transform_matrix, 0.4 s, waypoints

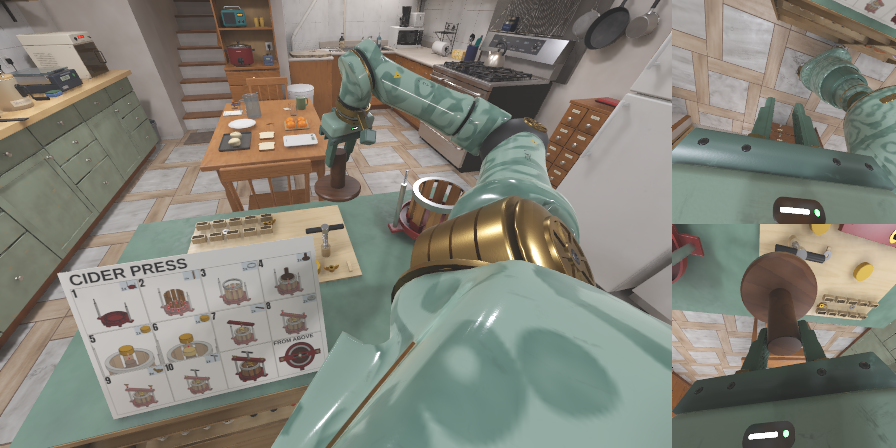R 387 -541 306, 31 -10 -94, 37 93 2, 39. L 376 262 350, -1 0 -100, -66 -75 0, 26. Base. Head -58 42. Camera 92 -71 589, 40 -63 -67, -84 -54 0
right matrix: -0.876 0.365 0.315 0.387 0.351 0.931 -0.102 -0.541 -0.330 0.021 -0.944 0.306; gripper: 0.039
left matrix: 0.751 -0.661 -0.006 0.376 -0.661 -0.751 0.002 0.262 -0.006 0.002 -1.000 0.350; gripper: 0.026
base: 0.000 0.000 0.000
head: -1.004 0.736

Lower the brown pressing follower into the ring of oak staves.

right matrix: -0.840 0.451 0.303 0.301 0.431 0.892 -0.133 -0.630 -0.330 0.019 -0.944 0.349; gripper: 0.029
left matrix: 0.751 -0.661 -0.005 0.376 -0.661 -0.751 0.003 0.263 -0.006 0.001 -1.000 0.350
